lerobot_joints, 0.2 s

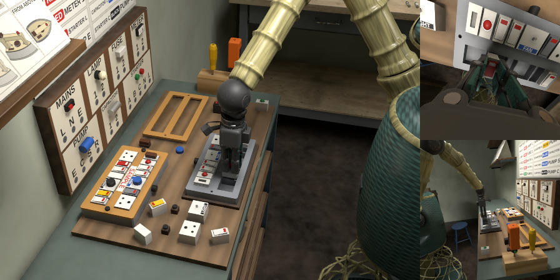R joints 147 12 45 119 -41 -51 64, 562 43 100, 0 0 -100, 2 -100 0, 22. Torso joints 466. Camera 329 1011 965, 23 -75 -62, -96 -29 -1
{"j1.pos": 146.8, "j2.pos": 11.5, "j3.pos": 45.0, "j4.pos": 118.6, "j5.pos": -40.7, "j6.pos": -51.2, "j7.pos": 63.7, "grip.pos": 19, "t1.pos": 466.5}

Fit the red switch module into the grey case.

{"j1.pos": 146.7, "j2.pos": 11.3, "j3.pos": 44.8, "j4.pos": 118.6, "j5.pos": -40.9, "j6.pos": -50.7, "j7.pos": 63.8, "grip.pos": 8, "t1.pos": 466.5}
